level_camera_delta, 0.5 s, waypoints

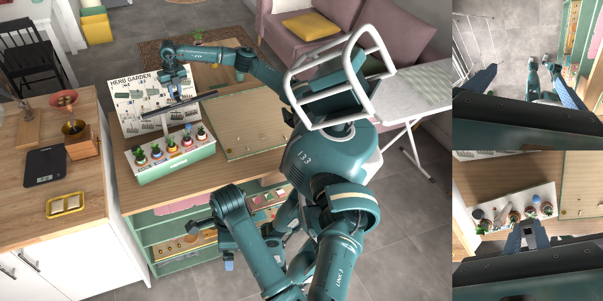R -229 837 1071, 1 100 -1, 89 0 46, 24. L -7 778 364, 0 100 0, -3 0 100, 110. Base. Camera 1174, -1 75 67, 100 2 0

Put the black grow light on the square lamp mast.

R501499501500500500476 L501499501 B551520523
